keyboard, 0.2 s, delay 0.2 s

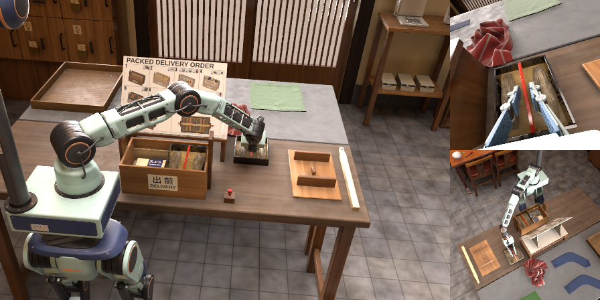R 166 1096 1580, 5 74 67, 100 0 -8, 24. Base. Camera 1931, 3 58 82, 100 -5 0

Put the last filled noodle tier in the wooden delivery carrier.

> x24
